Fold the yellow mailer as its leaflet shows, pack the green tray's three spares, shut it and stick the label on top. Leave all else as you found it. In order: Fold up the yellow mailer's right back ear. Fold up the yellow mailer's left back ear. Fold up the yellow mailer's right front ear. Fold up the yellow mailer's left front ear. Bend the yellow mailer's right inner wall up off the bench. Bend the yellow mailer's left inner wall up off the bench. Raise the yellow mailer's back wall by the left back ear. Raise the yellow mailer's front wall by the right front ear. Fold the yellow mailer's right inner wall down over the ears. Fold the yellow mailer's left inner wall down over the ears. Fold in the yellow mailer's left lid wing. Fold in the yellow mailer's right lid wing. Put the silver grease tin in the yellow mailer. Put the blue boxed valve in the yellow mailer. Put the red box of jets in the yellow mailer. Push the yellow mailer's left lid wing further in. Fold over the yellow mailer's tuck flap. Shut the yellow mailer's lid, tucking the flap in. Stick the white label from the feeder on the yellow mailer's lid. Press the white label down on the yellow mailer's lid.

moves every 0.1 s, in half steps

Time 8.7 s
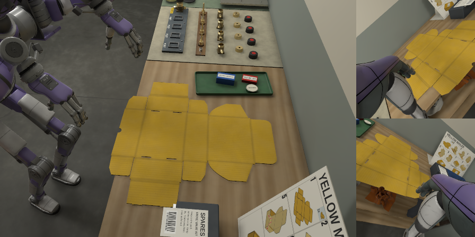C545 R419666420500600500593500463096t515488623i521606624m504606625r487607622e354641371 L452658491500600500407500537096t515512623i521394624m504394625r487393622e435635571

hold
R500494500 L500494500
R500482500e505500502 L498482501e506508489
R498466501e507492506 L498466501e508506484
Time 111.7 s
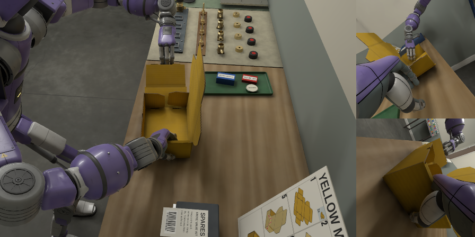C545 R497699408551585514492489599007t513536623i521558624m504558624r487557621e426635331 L489682506501595469497531595033t515477625i521429625m503429625r487428622e421639560

R502518494i500501500m500501500r500501500e494508498
R502508494t500498500i500502500m500502500r500502500e492504496
R502500496t500497500i500503500m500503500r500503500e496502498
R502494496e494498496
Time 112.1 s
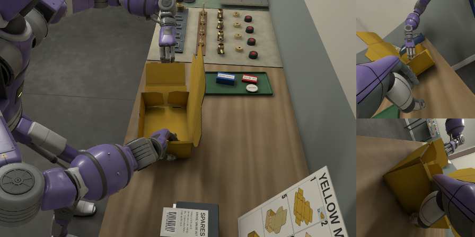C545 R497698407552584514491489599013t513533623i521561624m504560624r487560622e425634331 L489682506501595470497531595033t515477625i521429625m503429625r487428622e421639560

R500488498t500497500m500502500r500502500
R500486500m500502500r500502500
Rm500501500
hold
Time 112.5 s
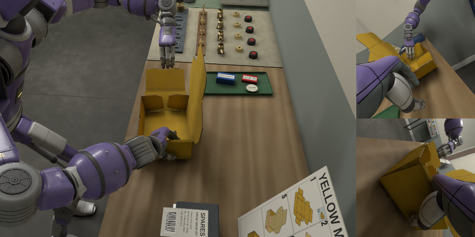C545 R497696407553583514491489599018t513529624i521563624m504563624r487562622e425633330 L489682506501595470497530595033t515477625i521429625m503429625r487428622e421638560

Rt500502500
hold
Rt500503500
Rt500503499i500498500
hold
Rt500503499
R498500500t500503499i500498499
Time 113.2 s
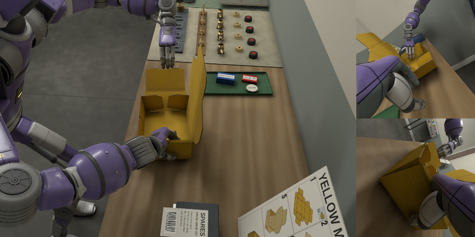C545 R497696407553583514491489599018t513530624i521562625m504563624r487562622e425633330 L489682506501595470497530595033t515477625i521429625m503429625r487428622e421638560

Ri500498499
R498500500t500504499
hold
Ri499498499
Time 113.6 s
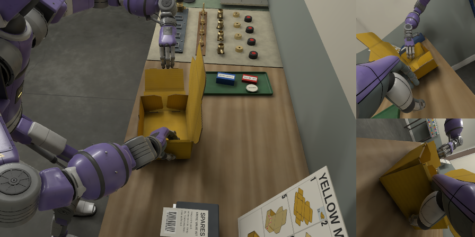C545 R497696407553583514491489599017t513531623i521562624m504563624r487562622e424633330 L489682506501595470497530595033t515477625i521429625m503429625r487428622e421638560

hold
hold
R502502504494500500500t502499501i500504501m500497501r500495500
R504502506486500499500t502498501i501505502
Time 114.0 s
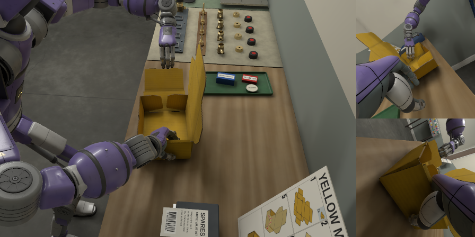C545 R497696407554584512491492599018t514530624i520564624m504562625r487560622e425632330 L489682506501595470497530595033t515477625i521429625m503429625r487428622e421638560

R502500506484504499500m500497501r500495500
R500500504488506499500t501507499i500499500m500500499r500501500e518464509
R500500502494504500500t502521494i499491497m500498498r500503500
R500500500498502500500t503531488i499484495m501494497
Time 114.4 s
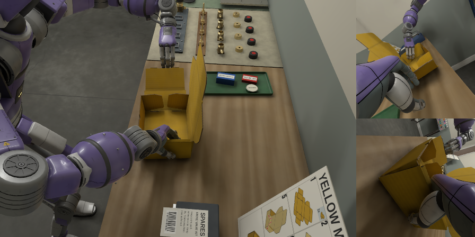C545 R498696408554584504494499600010t515537623i520562624m504561624r487560622e429626332 L489682506501595470497530595033t515477625i521429625m503429625r487428622e421639560

R498500500500502500500t503529487i500485494m501491496r501497499
R496500500502502500500t502521490i500487495m501489495r501494498
R494500500506502500500t502520491
R494500498508504500500m500489496
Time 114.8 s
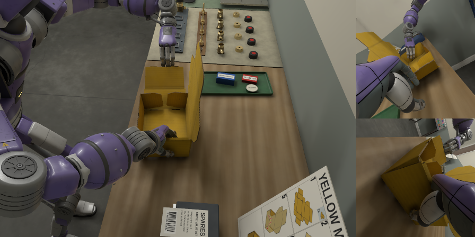C545 R497696408554584505495497600004t515540622i521558623m505559624r488559622e428626332 L489682506501595470497531595033t515477625i521429625m503429625r487428622e421639560

R492500500508504500500t502522490i499488496
R492500502508504500500
R492500502510504498500
R494500498508502498500
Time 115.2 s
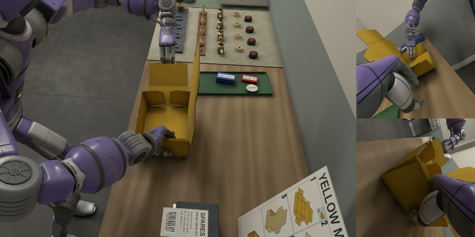C545 R495696408555583508498491600004t515540622i521558624m504558624r488558621e426627330 L489682506501595469497531595033t515477625i521429625m503429625r487428622e421639560

R496502498506500500500
R496502500506500500500
hold
hold
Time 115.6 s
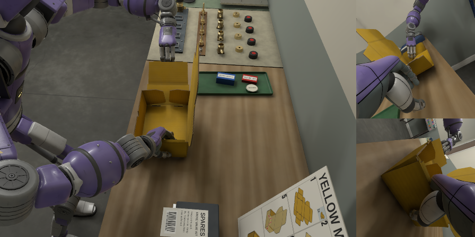C545 R495696407555583511498488599004t515539622i521558624m504558624r488558621e424629329 L489682506501595470497530595033t515477625i521429625m503429625r487428622e421639560

hold
R500504502496504500500t501520491i500490496m501491496
R500508504492506502500t500518492i500491496m501492496
R500510504t500516493
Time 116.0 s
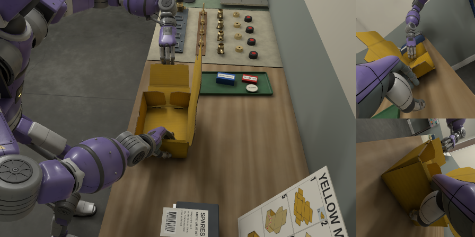C545 R495697408554584506501492600004t515539622i521558624m505558624r488559622e426627330 L489682506501595470497530595033t515477625i521429625m503429625r487428622e421639560

R498514502498502500500i499492497r500497499
R498520498t500515494i499493498m500493497
R498526498t500515494i500494498e508504506
R498532498t503517494i500494498m500496499e508506506
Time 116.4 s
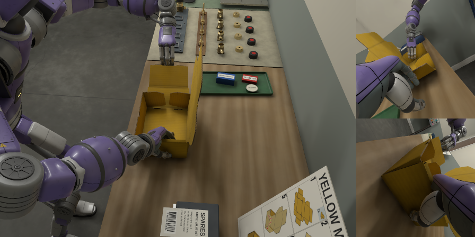C545 R495698408555583506502492600004t514539622i521557623m505558624r487559622e427626331 L489682506501595470497531595033t515477625i521429625m503429625r487428622e421639560

R500536498e508512506 L502502500
R500538496498498500500t503516494e504518504
Ri500495498m500496498
R500536496
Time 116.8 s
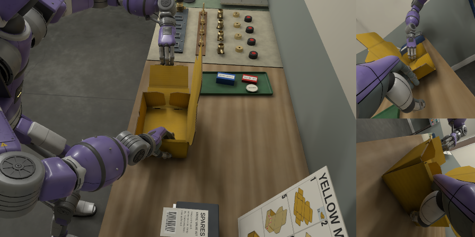C545 R495698408554584506502492600004t513538622i521557623m505557624r487558621e427626331 L489682506501595469497531595033t515477625i521429625m503429625r487428622e421638560

hold
hold
R500538496t504515495i500496499m500497499
R500542496t504513495i500497499
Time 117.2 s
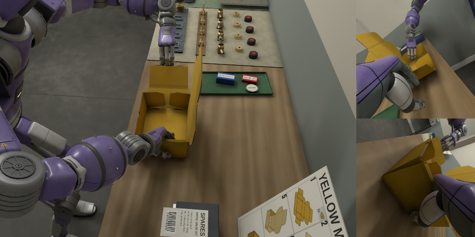C545 R495698408554584506502492600005t513538623i521557623m504557624r487558621e428626331 L488682506501595470497531595033t515477625i521429625m503429625r487428622e421639560

R500544496t504513496i500498499
R500546494t504512496m500498499
R500548494
Rt504512496i500499500r500499500
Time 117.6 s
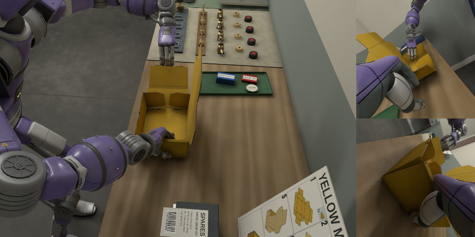C545 R494699409553585506502492600006t512536623i521556623m504557624r488557621e428626332 L488682506501595469497531595033t515477625i521429625m503429625r487428622e421638560

hold
hold
Rm500499500r500498499
hold
hold
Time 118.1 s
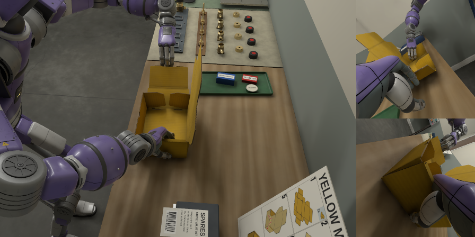C545 R494699409552585506502492600006t512536623i521556623m504557624r487557621e428626332 L488682506501595469497531595033t515477625i521429625m503429625r487428622e421639560

R502542492 L511512484488504501500
R502538492 L519522469476508501500
R502534492t505512497 L522526453468510501500
R502532492 L521518445468508501500m501500500
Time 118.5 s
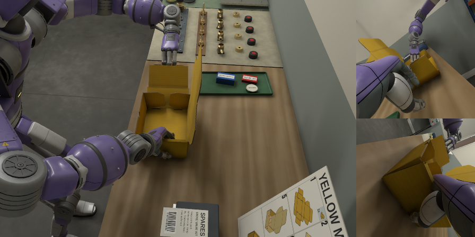C545 R494699409552585506502492600006t512536623i521557623m504557624r487557621e428626332 L491686498499588453502547588033t515477625i521429625m504429625r487428622e425645556

R502530492 L513498441476504501500
L505480438482502501500e513510489
Rt504512496 L499472434484500501500
L499472436486500499500
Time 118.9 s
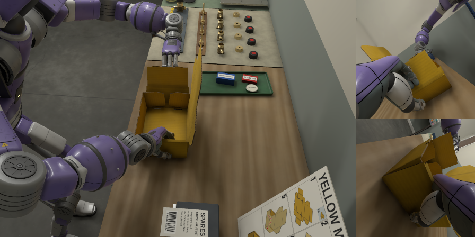C545 R494699409552585506502492600006t512536623i521557623m504557624r487557621e428626332 L492681484498581441503559581033t515477625i521429625m504429625r487428622e428649552

L501474436488500499500
L501476436m499499500
L499482434504500500500
L499490436518500499500m499498500e522484491
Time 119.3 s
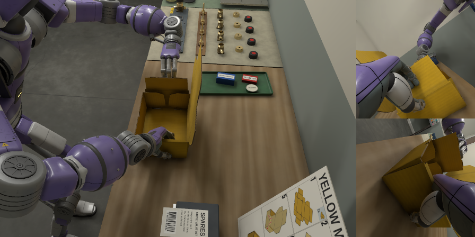C545 R494699409552585506502492600006t512536623i521557623m504557624r487557621e428626332 L491676470498580441503559580033t515477625i521430625m504429625r487428622e431651550

L500500448528500499500i500499500m500499500
L502506464532500499500
L501510474532500499500i500498501
L501510478532500499500i501497501
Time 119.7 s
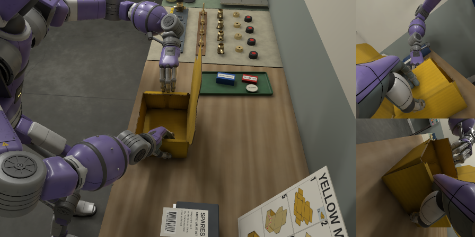C545 R494699409552585506502492600006t512536623i521557623m504557624r487557621e428626332 L491677464498592461504539592032t515477625i521432625m504429625r487428622e437646548

L503510482532500497500i501496501
L503512488534500498500i501495501
L502516490532500497500i500494501
L502520490532498495500
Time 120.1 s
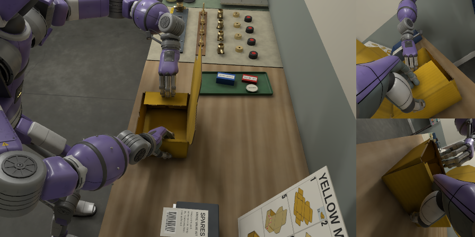C545 R494699409552585505502492600006t512536623i521557623m504557624r487557621e428626332 L491679462500598481504519598033t515477625i521430625m504428625r487428622e442641544

Rr501499500 L504530492531498489500e519484487
L508538492527498481500e510486494
L510542494519498475500
L510542498515498471500i500501500
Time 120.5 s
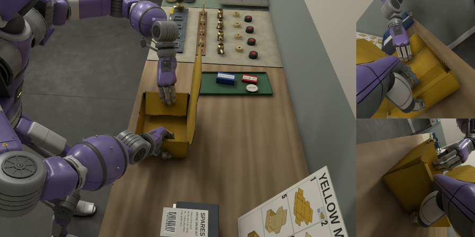C545 R494699409553585505502493600006t512536623i521557623m504557624r488558622e428626332 L493687461515599501503498600035t515477625i521426626m504428625r487428622e445639542

Rr500498499 L510538500509498470500i500503500m500500501
L510532500505498470500
L510530500503498470500
L510528500501500470500i500503499
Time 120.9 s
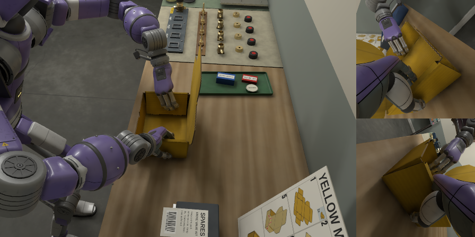C545 R494699409553585505502493600006t512537623i521557623m504557624r488558621e428626332 L495693461537593505501494600035t515477625i521427626m504428626r487428622e442641545

L510524500501500474500
L508520498501500476500i500503499
L508518498499500480500
L506516500499500484500
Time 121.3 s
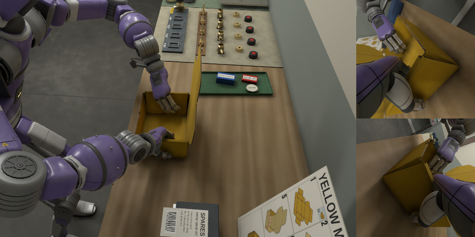C545 R494699409553585505502493600006t512537623i521557623m504557624r488558621e428626332 L497696461552585505500494600034t515477625i521429625m504428626r487428622e439644546

L506510502500500490500i499502500
hold
hold
Li500501500m500503500r500503500
L504504500498502500500i500499500m500505500r500505500
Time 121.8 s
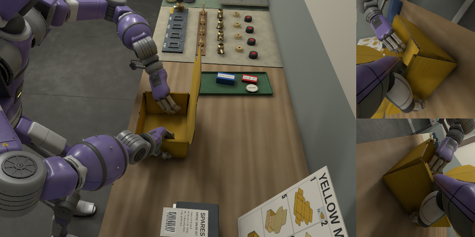C545 R494699409553585505502493600006t512537623i521557623m504557624r488558621e428626332 L497697461555584505500494600034t515477625i520429625m504429626r488428622e438645547

L504502502496502500500m500506500r500505500
L504502504494502502500m500506500r500505500
L504502504494504502500t500492499i500504500m500502499
L504502504496504500500t501480495i500511498m500505498
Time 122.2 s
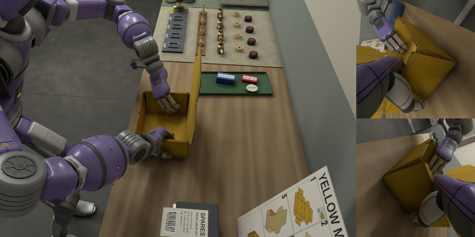C545 R494699409553585505502493600006t512537623i521557623m504557624r488558621e428626332 L497697462555584500502498600031t515476625i520428625m504433626r488434622e436645548

L504500504496504500500t503470490i500517496m501508496
L502500504494504502500t503473489i500516495m501509496
L502498502492506502500t503478491i500513496m500509497r500502500
L500498500492506502500t503477491i500513496r500504500
